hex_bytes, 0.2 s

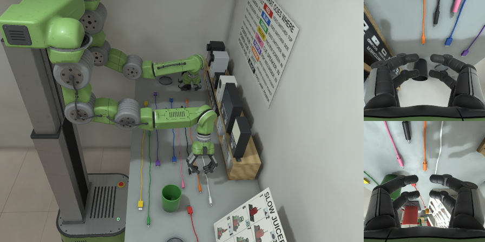R 170 977 742, 4 91 -42, 100 0 8, 20, tips 18 -18 131, 18 18 131, -18 18 131, -18 -18 131. L 121 947 1309, -4 91 42, -100 0 -9, 19, tips 18 18 131, 18 -18 130, -18 -18 130, -18 18 130. Base. Camera 1070, 6 68 73, 100 -9 0

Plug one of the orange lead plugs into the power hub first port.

7EC8068607FF743801D75800800800800800800800800800800800800800800800800800800D6D800800800800800800800800800800800800800800800
